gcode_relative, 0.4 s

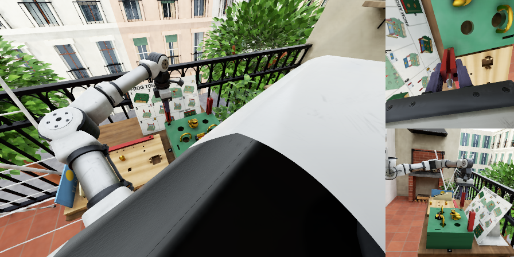R 709 -330 224, 0 0 -100, -93 36 0, 26. Base. Camera 228 -55 638, 49 -47 -73, -69 -72 0

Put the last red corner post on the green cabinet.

G91 G1 X0.1 Y2.3 Z-8.0 A-0.2 B0.2 C0.3 S0.2
